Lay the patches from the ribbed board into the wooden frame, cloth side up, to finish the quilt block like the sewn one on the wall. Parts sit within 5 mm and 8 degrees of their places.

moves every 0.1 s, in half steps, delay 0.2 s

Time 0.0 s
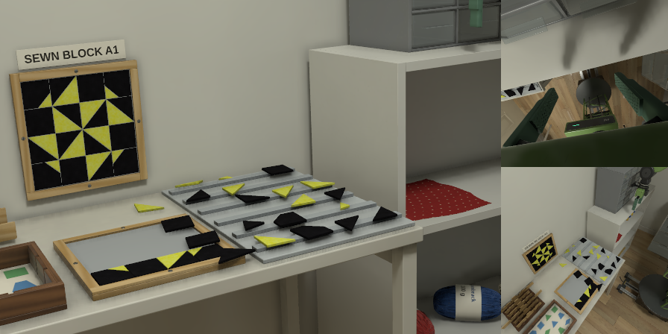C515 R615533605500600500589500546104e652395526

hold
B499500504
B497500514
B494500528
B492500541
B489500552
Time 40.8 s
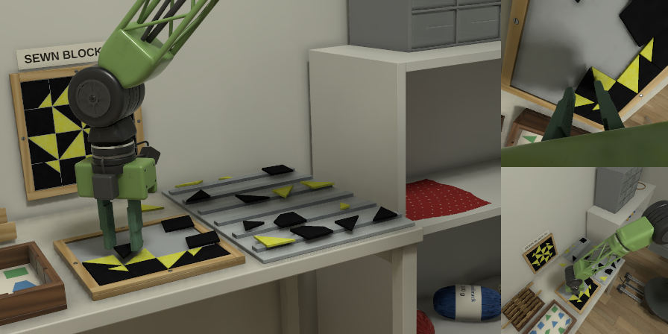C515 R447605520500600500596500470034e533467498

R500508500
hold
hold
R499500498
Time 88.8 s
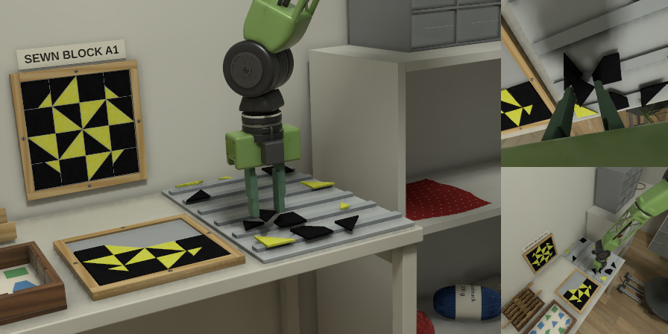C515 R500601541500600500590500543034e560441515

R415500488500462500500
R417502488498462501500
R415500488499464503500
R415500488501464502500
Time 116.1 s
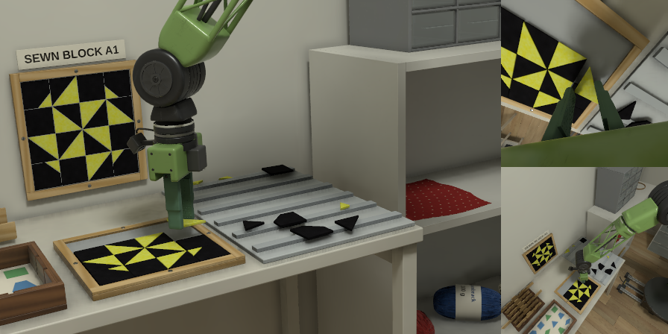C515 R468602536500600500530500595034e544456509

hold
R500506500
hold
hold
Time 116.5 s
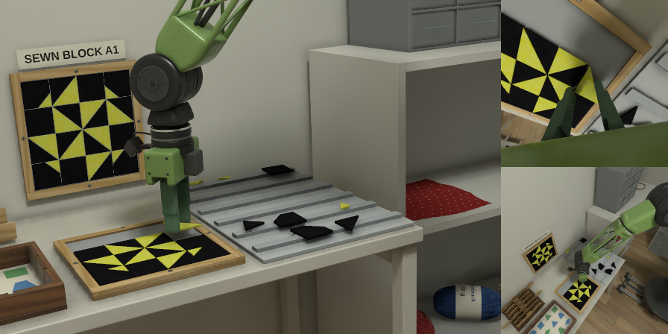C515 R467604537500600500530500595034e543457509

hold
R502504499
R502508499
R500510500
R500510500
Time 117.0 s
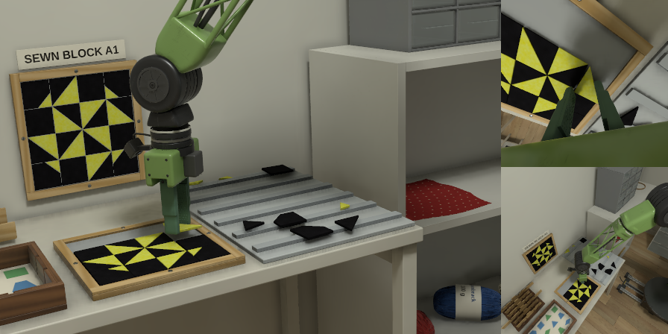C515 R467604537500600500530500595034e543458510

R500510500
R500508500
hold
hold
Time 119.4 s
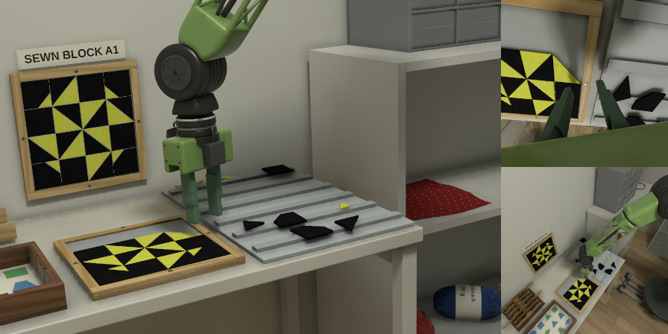C515 R477601540502600495566502575040e548453513

R549500515496554491500
R547500516496554491500
R543500513496548491500
R535500510497538493500
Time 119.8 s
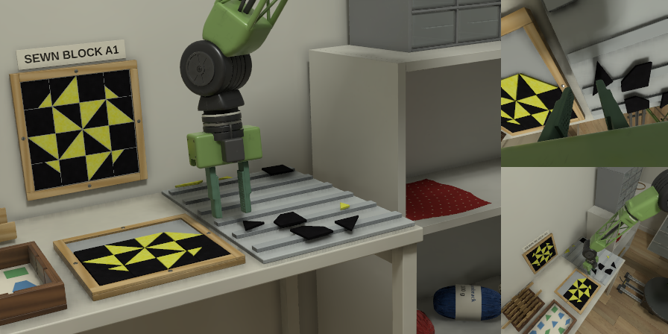C515 R490601543505599489593499536040e553450518

R525500506499526494500
R513500505500516496500
R505500502
hold
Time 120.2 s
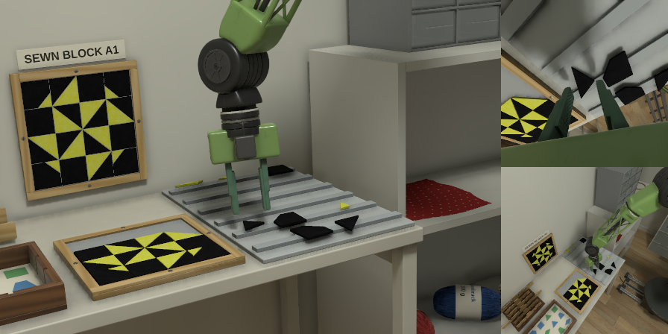C515 R496601545507599486599495512040e556448522

R500500500500500500500
hold
hold
hold
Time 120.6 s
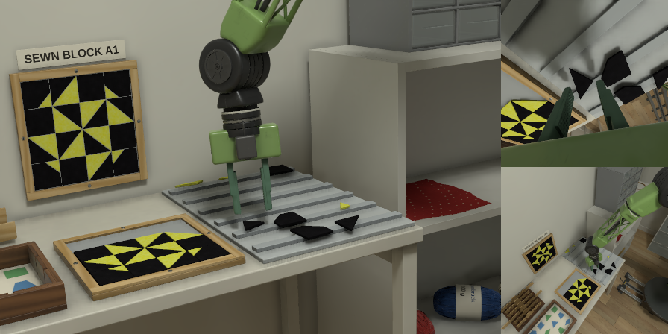C515 R497601546507599486599494508040e557448522

R500506500
R499512498
R499518498
R501518497
R501516497
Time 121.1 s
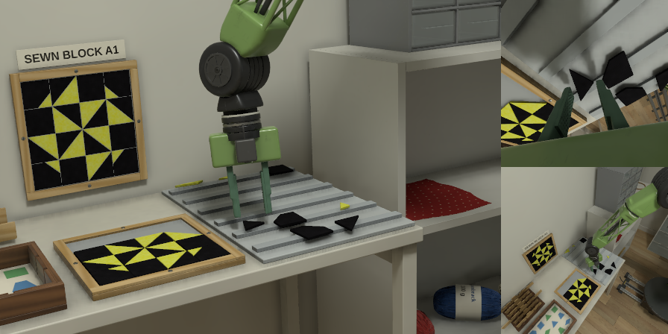C515 R497603546507599486599494508040e556449522

R501514497
R501510497
hold
R500500500
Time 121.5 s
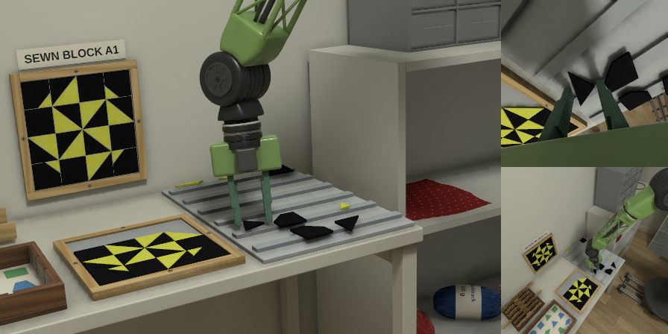C515 R497606545507599486599494509040e554451523

R500500500500500500490
hold
R500500500
hold
hold
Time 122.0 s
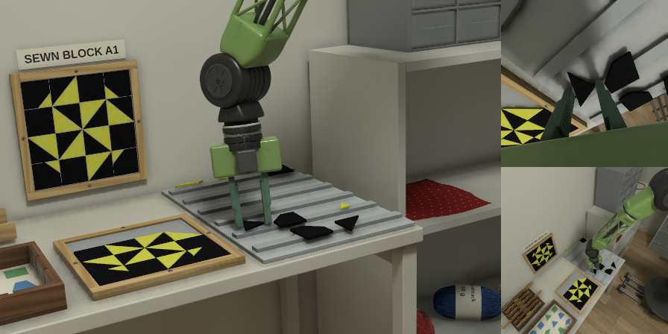C515 R497607545507599486599494509035e554451523

R500500500500500500495
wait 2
R500490500
R500482500
R500478500500498500500
R498482501500496500500
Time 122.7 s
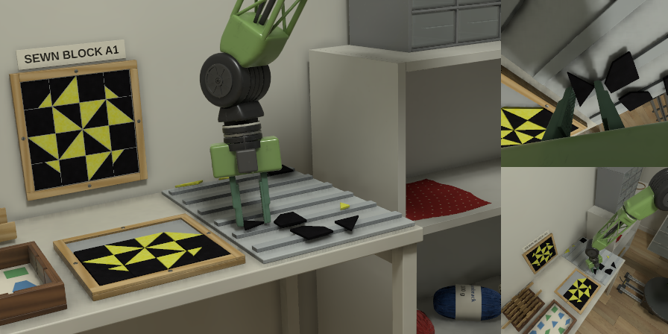C515 R497606545507599486599494509034e554451523

R491488500499490503500
R485494500500482504500
R480498500502476504500
R476500500503470505500
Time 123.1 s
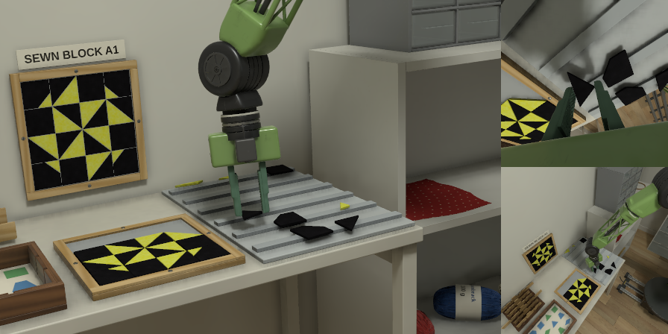C515 R496602545507599486599495513034e556449522

R471500500503466507500
R470500501503464507500
R469500499503464505500
R469502499503464505500
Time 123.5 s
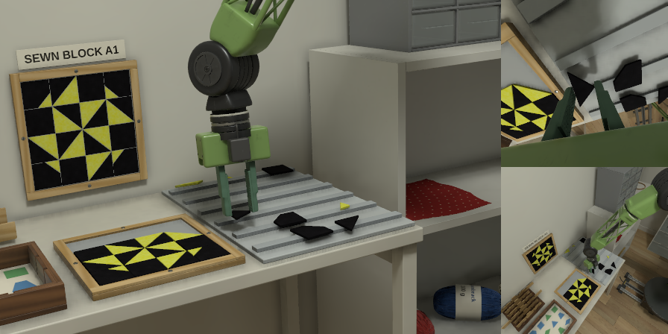C515 R491602545506599489594498534034e554450520

R471500500503464505500
R471498500503464505500
R470500501504464505500
R470500501504464505500
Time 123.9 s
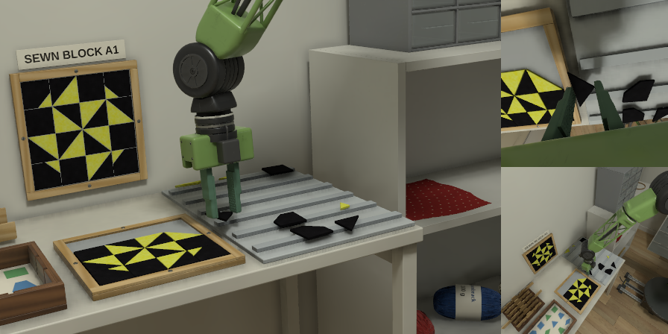C515 R484602545504600492581501559034e551452518

R470500501504464505500
R471500500504464505500
R471502498504464505500
R471500500503466503500
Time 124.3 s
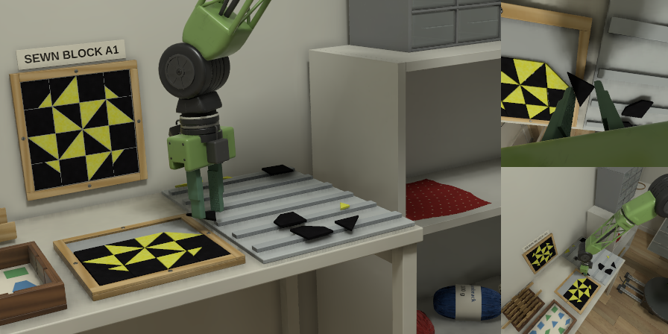C515 R478602545502600496561502579034e549454516

R474502501503470503500
R478502501503476503500
R487502500503484501500
R493506499500490500500
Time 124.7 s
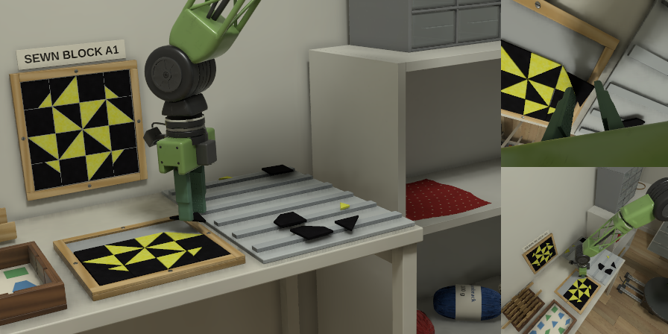C515 R472602545501600499539501592034e546456515

R497508499
R500508500
R500506500
hold
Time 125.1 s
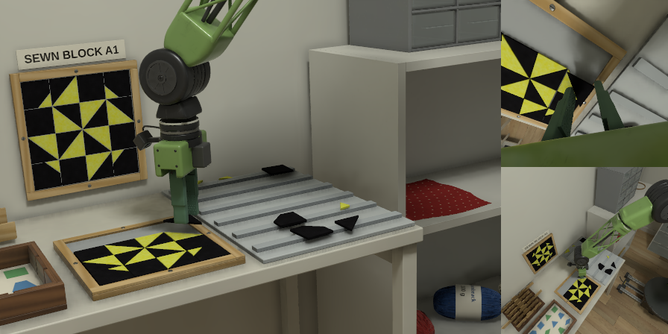C515 R469603545500600500531500595034e545457515

hold
hold
R500506500500498500500
R500510500
R500512500
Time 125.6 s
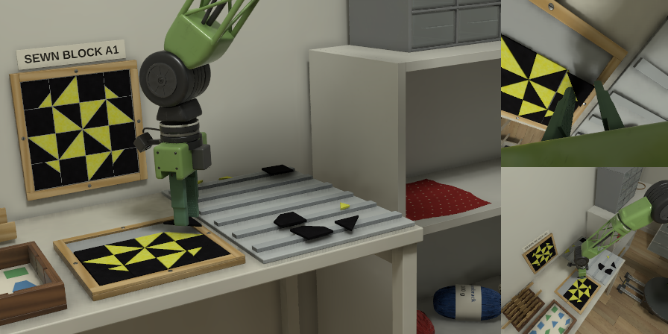C515 R469604545500600500531500595034e544458515

R500510500
R500508500
R500506500
R500504500
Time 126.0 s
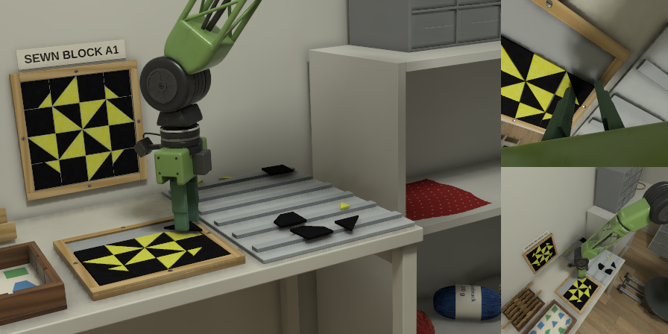C515 R469606545500600500530500595034e543459515

hold
R502500499
R504500498
hold
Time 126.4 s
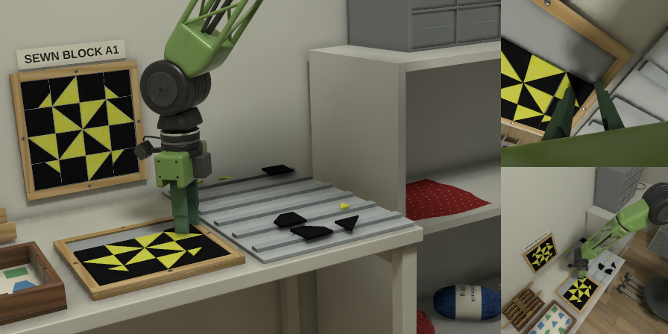C515 R469607545500600500530500595034e543460515

hold
hold
R499500498500500500510
R499500498500500500503
R500494500
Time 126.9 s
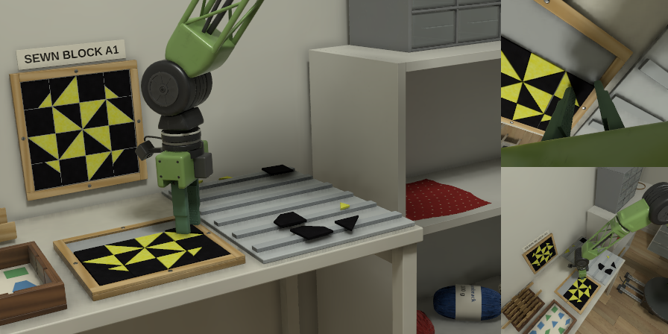C515 R470607545500600500530500595034e543460515

R500484500
R502474499500500500520
R506474499500496500500
R520480495500490500500
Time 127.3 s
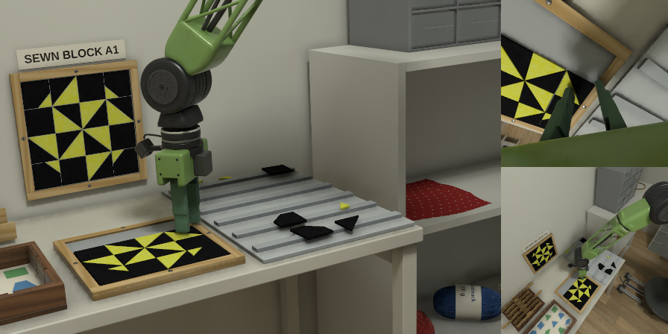C515 R470606545500600500530500595037e544459515

R536486492500482500500
R555488486500472500500
R577494480500460500500
R591496478500454500500
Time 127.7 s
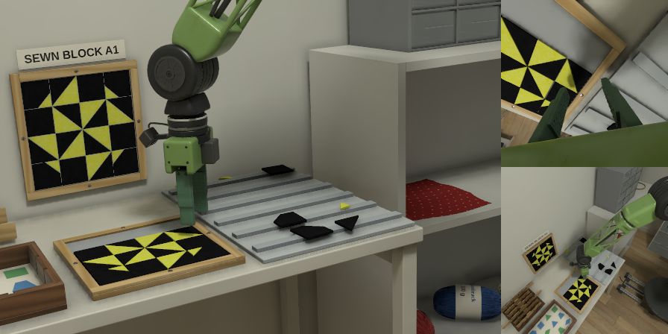C515 R474601544500600500522500597057e548453514

R599498476500450500500
R601502475502448499500
R600500474502450499500
R588500477499454498500
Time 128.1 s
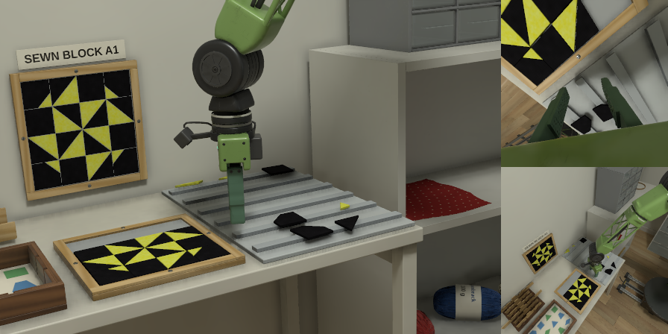C515 R490600540500600500494500600057e556443512

R576500483499462498500
R555500486499472498500
R535498490499482498500
R518500496500490500500
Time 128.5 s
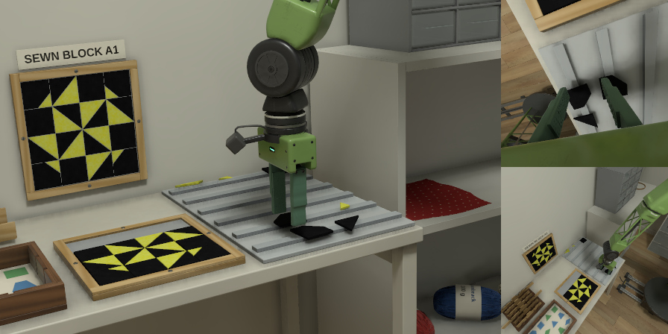C515 R513600534499600500455500589057e564436511

R508502498
hold
hold
hold
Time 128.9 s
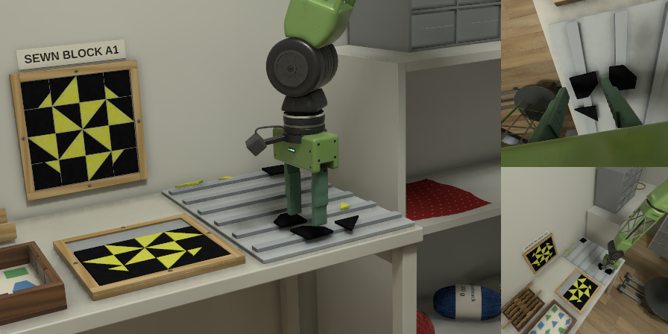C515 R518600532499600500447500585057e566434511

hold
R500508500
R500514500
R500518500
R500518500
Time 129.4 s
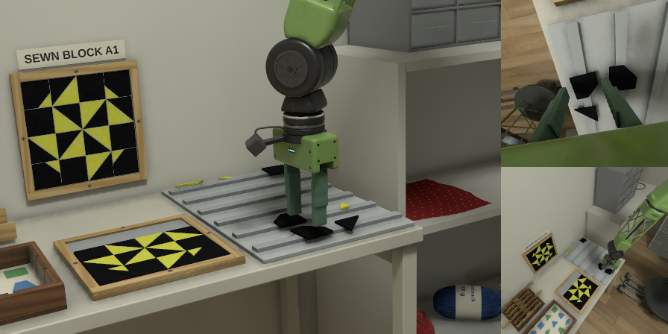C515 R518601532500600500447500585057e566434511

R500516500
R500512500
R500508500
R500506500
